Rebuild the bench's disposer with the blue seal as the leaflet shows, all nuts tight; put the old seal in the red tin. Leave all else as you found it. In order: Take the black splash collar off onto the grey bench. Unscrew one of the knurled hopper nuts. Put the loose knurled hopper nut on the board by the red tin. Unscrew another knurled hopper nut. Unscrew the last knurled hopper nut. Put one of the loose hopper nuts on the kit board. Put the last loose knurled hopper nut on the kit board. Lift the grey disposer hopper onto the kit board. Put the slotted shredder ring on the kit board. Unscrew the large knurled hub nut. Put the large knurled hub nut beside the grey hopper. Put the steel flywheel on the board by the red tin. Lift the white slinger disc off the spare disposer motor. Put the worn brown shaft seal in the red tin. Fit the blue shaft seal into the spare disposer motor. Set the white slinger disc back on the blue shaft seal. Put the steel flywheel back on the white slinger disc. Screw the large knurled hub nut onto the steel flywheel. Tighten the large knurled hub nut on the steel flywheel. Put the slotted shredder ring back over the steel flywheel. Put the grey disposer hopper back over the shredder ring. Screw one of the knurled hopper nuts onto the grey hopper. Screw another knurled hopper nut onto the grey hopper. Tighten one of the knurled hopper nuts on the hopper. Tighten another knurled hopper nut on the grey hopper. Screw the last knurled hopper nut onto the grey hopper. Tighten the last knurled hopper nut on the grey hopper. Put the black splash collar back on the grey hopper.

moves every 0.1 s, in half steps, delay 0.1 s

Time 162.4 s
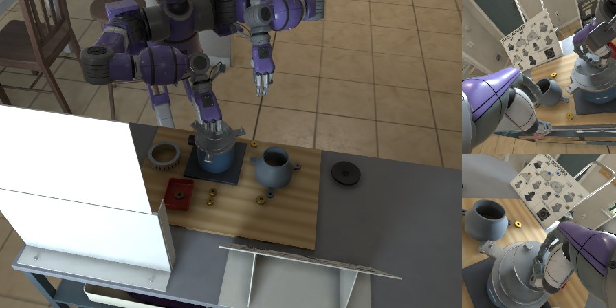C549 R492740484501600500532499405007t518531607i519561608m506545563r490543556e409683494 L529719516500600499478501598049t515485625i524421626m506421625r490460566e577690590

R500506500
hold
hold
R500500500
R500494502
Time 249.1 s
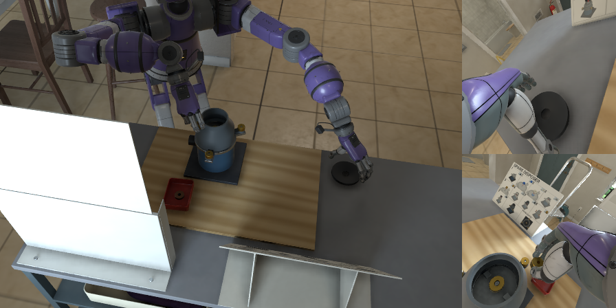C549 R480719475520598502514499401016t515532624i523563625m506564625r490543555e391671500 L606773471500600500432500573096t515521617i521385619m504385620r487384616e563709558

R489500559502538502500t501515495e527464508
R489500557502536500500
R489500559502536500500
R489504559502538502500
R489512559502538502500
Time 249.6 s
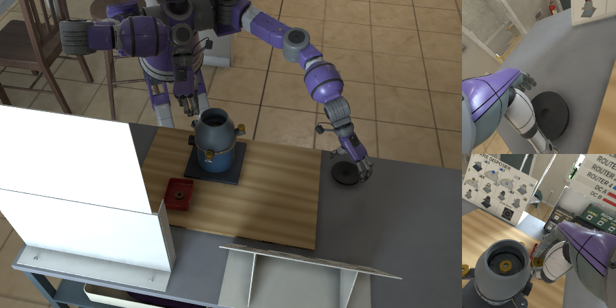C549 R477719492519598494476499403016t514532624i523563625m506564625r490543555e400663502 L606773471500600500432500573096t515521617i521385619m504385620r487384616e563709558

R490538553502532500500
R491562545502528500500e553502494
R496572526502518502500e548514489
R500570510e533524485
R502554502
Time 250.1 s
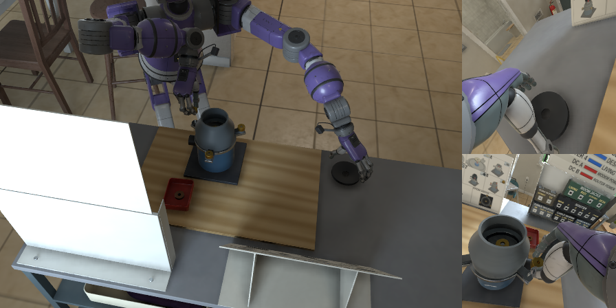C549 R475736500517598491460499409016t514532624i523563625m506564625r490543555e412665500 L606773471500600500432500573096t515521617i521385619m504385620r487384616e563709558

R500534502
R500516502
hold
hold
R502502500500500502500
R504506501499500504500
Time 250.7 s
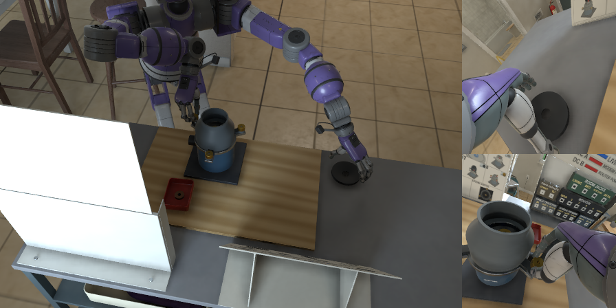C549 R475739500517598492460499408016t514532624i523563625m506564625r490543555e414667499 L606773471500600500432500573096t515521617i521385619m504385620r487384616e563709558

R502506500
R500506500
R500508500
R500510500
R500510500
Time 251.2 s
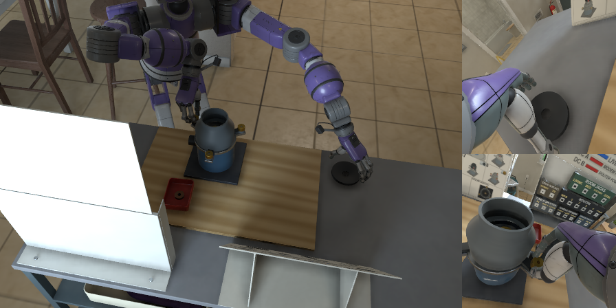C549 R476741500516598491460498409016t514532624i523563625m506564625r490543555e415669499 L606773471500600500432500573096t515521617i521385619m504385620r487384616e563709558

R500510500
R500506500
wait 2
Rt500507498i500496499m500496499
R502500500t501500500i500499500m500499500
R514502500502500498500t500499500i500501500m500501500
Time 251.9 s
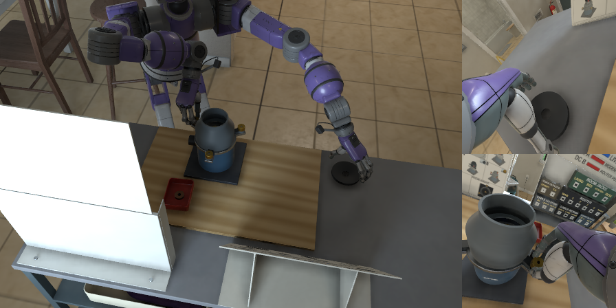C549 R476742500516598491460498409018t514531624i524563625m506565625r490543555e416669498 L606773471500600500432500573096t515521617i521385619m504385620r487384616e563709558

R526504504503500496500t500499500i500502500m500502500
R516504513501500496500t500498500i500503500m500501499
R499500522t500497500i500503500m500499499
R480500527m500496499
R463502531m500492498e483492504
